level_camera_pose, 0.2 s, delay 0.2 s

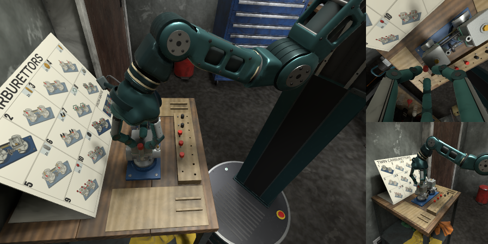R -70 369 293, 0 100 0, 89 0 46, 24, tips 0 -20 152, 18 10 153, -17 10 153. Base. Camera 520, 5 72 69, 100 -8 0
R483592323500600500589500546024t500500500i500500500m500500500 B500500500

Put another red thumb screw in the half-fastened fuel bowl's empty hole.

R496596328500600500578500563024
